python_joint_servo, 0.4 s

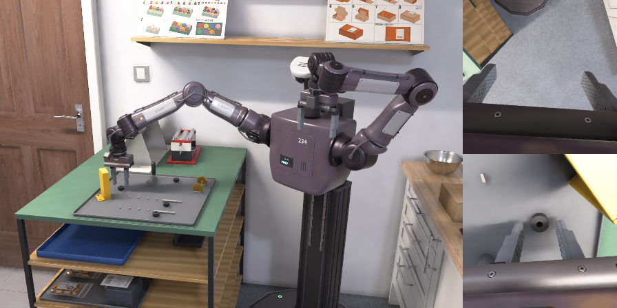R joints -48 138 -7 61 -39 55 -106, 500 -612 42, -1 0 -100, 57 -82 -1, 41. L joints 8 146 29 111 82 114 -63, 259 164 384, 0 0 -100, 0 100 0, 110. Torso joints 631. Base. Camera 1447 940 779, -68 -66 -33, -70 72 2
right.servo_j([-0.830, 2.410, -0.122, 1.066, -0.681, 0.963, -1.846])
right.gripper.move(0.041)
left.servo_j([0.146, 2.556, 0.500, 1.945, 1.425, 1.998, -1.092])
left.gripper.move(0.110)
torso.move(0.631)
base.move(0.000, 0.000, 0.000)

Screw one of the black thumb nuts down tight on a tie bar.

right.servo_j([-0.863, 2.391, -0.100, 1.077, -0.657, 0.918, -1.827])
right.gripper.move(0.001)
left.servo_j([0.146, 2.555, 0.500, 1.945, 1.424, 1.998, -1.092])
